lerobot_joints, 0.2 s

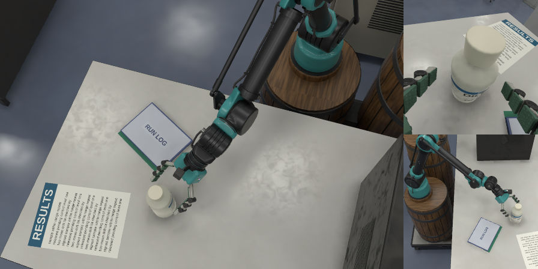R joints -70 24 129 -20 41 -154, 531 678 90, 47 63 -62, 80 -59 0, 116. Camera 201 947 1441, 19 -34 -92, -95 -31 -8
{"j1.pos": -70.1, "j2.pos": 24.1, "j3.pos": 128.8, "j4.pos": -20.2, "j5.pos": 40.9, "j6.pos": -154.2, "grip.pos": 100}

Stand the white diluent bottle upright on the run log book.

{"j1.pos": -69.7, "j2.pos": 27.1, "j3.pos": 129.6, "j4.pos": -19.6, "j5.pos": 40.8, "j6.pos": -154.9, "grip.pos": 65}
